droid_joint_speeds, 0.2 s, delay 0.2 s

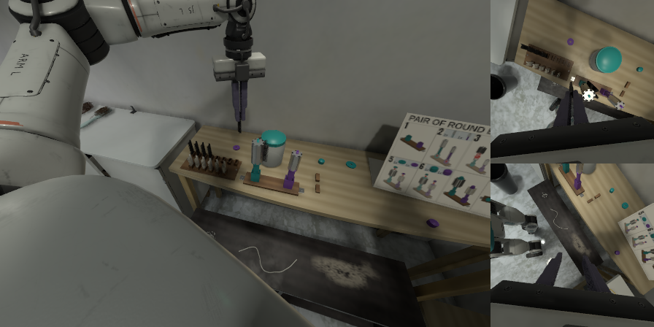R joints 118 64 -98 104 -65 89 -29, 443 -263 328, 9 28 -96, 95 -32 0, 51. L joints 123 52 -116 83 -71 93 79, 502 357 298, 1 1 -100, 79 -61 0, 6. Torso joints 326. Base. Head 38 46. Camera 134 50 576, 55 43 -72, 61 -79 0

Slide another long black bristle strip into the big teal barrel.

[0.00, 0.00, 0.00, 0.00, 0.00, 0.00, 0.00, 0.60, 0.01, -0.32, -0.09, 0.15, 0.14, -0.26, 0.81, 1.00, -0.001, 0.000, 0.000, 0.00, 0.00, 0.00]
